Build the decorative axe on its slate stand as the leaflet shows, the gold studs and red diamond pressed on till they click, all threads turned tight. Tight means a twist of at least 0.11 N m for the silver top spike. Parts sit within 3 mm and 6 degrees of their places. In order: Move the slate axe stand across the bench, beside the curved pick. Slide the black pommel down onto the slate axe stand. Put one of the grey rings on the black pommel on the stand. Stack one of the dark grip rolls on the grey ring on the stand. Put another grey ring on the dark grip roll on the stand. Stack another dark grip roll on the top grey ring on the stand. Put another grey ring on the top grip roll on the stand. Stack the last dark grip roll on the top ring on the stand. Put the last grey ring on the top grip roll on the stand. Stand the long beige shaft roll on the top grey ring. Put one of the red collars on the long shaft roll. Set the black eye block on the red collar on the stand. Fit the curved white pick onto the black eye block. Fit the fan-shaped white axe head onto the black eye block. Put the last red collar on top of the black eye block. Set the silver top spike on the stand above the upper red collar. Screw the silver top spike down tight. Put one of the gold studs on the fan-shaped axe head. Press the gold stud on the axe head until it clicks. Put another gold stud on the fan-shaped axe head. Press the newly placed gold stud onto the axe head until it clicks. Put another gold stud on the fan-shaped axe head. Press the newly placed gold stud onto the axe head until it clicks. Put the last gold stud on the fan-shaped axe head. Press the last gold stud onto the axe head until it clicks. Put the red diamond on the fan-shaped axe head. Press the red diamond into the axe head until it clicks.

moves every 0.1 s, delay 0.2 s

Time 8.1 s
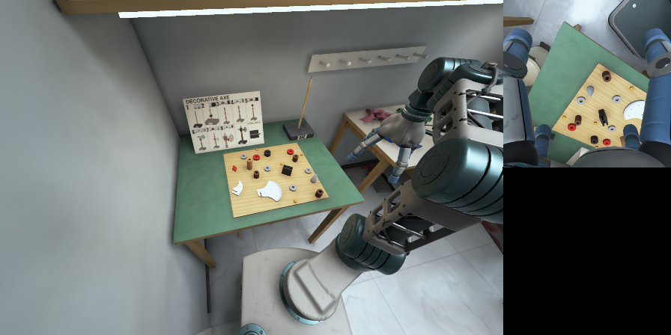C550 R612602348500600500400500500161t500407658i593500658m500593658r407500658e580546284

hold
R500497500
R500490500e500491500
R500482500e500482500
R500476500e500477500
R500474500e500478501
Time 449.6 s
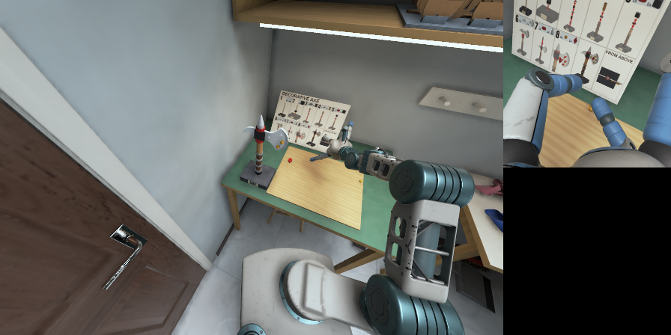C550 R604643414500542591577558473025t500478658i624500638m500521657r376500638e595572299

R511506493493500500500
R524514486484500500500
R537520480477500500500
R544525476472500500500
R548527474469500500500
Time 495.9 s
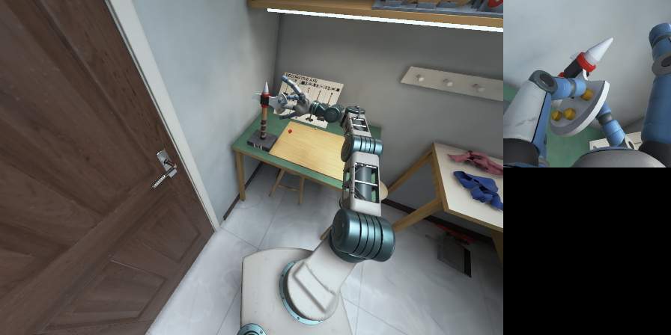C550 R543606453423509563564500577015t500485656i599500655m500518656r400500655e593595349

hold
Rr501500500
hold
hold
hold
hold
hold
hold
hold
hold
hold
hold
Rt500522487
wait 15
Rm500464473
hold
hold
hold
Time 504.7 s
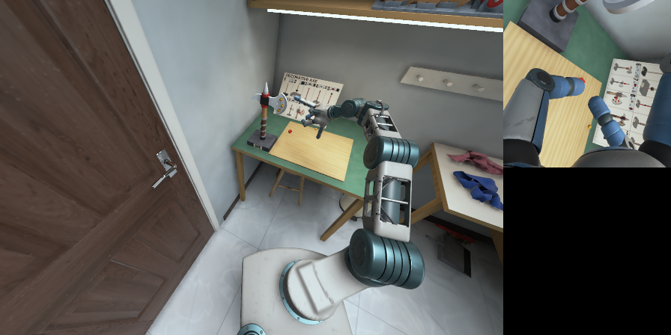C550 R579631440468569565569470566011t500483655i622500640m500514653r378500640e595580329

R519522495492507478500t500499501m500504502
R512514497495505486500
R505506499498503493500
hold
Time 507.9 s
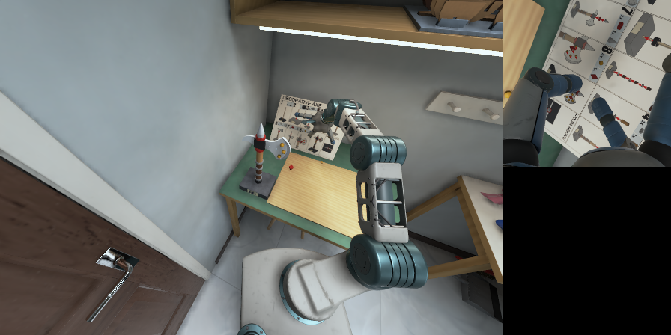C550 R590642437500583555561456566025t500478657i624500638m500522657r376500638e587579330

R522535481481477488500
R523539479479473489500
R524540479479472491500
R524538480479472493500
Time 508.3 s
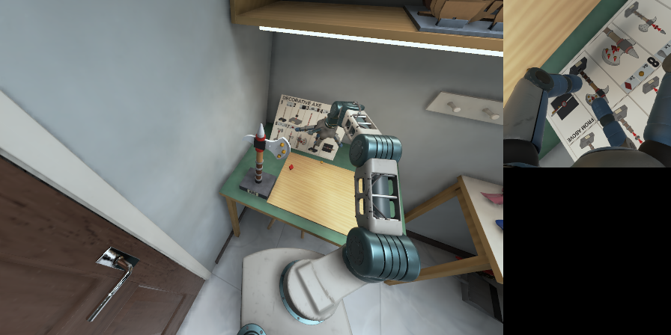C550 R598656429499595532529469591025t500478657i624500638m500522657r376500638e590584337

R522536481480474495500
R517530484484479497500e501528521
R513522488489485498500e499522514
R507511494494492498500e496512509
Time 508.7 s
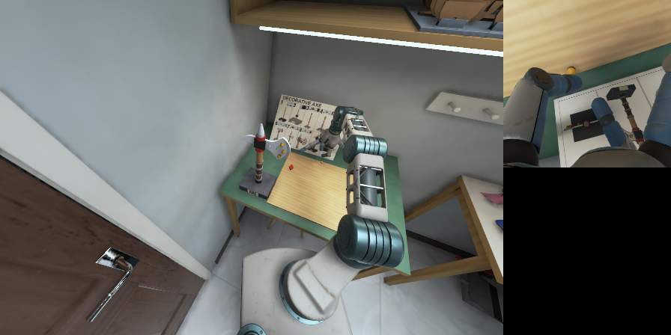C550 R608671420499600505491494599025t500478657i624500638m500522657r376500638e592595346

Re496504504
hold
R500500499500500500500
hold
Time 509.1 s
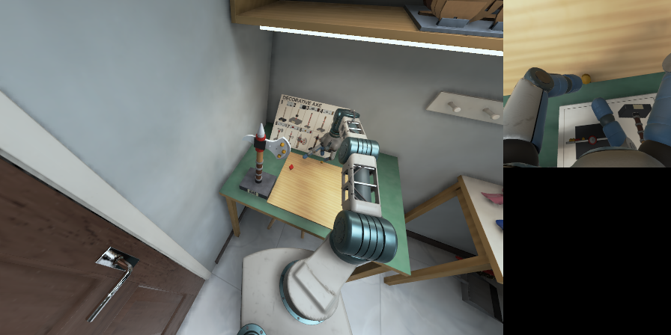C550 R609674418500600500484500599025t500478657i624500638m500522657r376500638e592598349

hold
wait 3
R501500501
hold
hold
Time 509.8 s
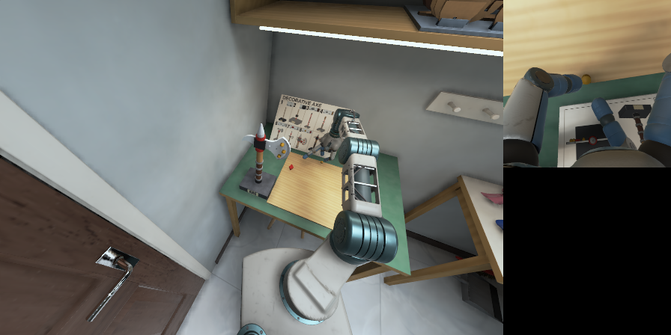C550 R609674418500600500483500599025t500478657i624500638m500522657r376500638e592598349

hold
R500508499
R500516499
R500521499
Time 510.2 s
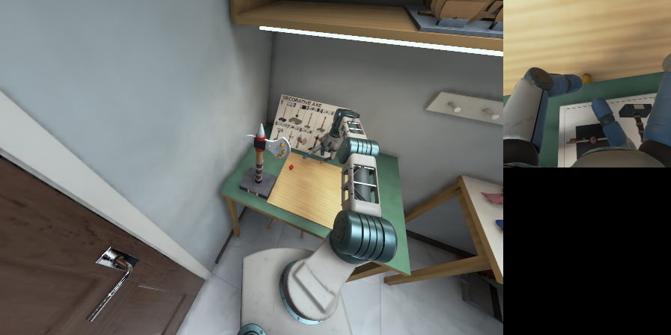C550 R610675418500600500483500599025t500478657i624500638m500522657r376500638e592598349

R500521500
R500516500
R500510500
hold
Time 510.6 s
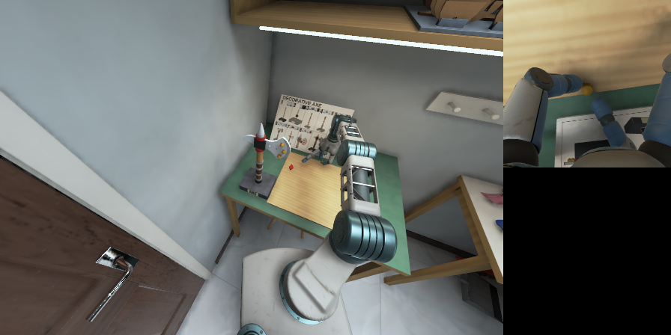C550 R610684418500600500483500599025t500478657i624500638m500522657r376500638e592602350

R500503500500501500500
Rt500504500m500496500
hold
Rm500496500
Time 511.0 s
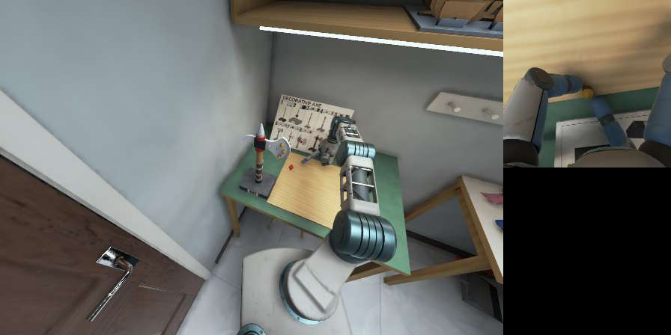C550 R610684418500600500484500599023t500479657i624500638m500521657r376500638e592602350

Rt500504500m500496500
Rm500496500
R499503501t500504500m500496500
Rt500500499i498500501m500497498r501500501
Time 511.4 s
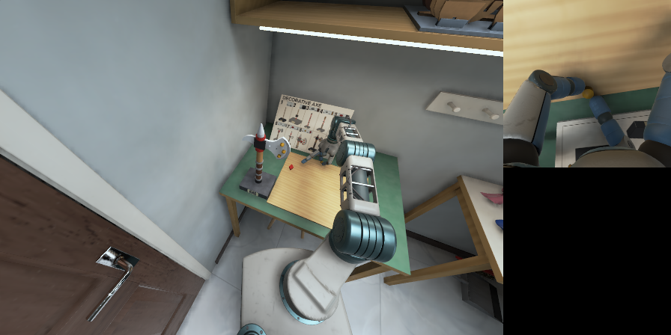C550 R610684418500600500484500599014t500484657i624500638m500517658r376500638e592602350

Rt500500499i495500504m500496497r505500504
Ri493500506r506500505
Ri495500504r506500505
Ri495500504r507500505
Ri494500504r506500505
